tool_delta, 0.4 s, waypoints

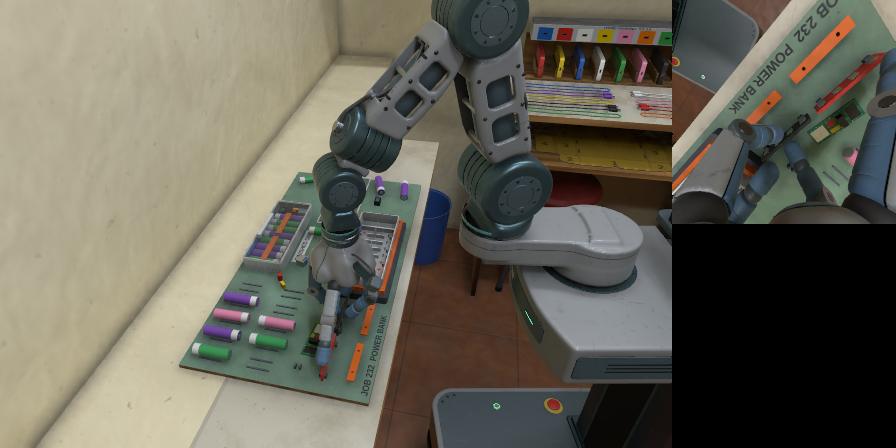R -9 653 643, 0 100 1, -97 0 26, 9, tips 0 -14 157, 126 0 136, 0 14 157, -20 0 125. Base. Camera 686, -2 59 81, 100 3 0

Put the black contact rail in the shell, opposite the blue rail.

R500500500500500500491t500506499i500500500m500493499r500500500 B500500500
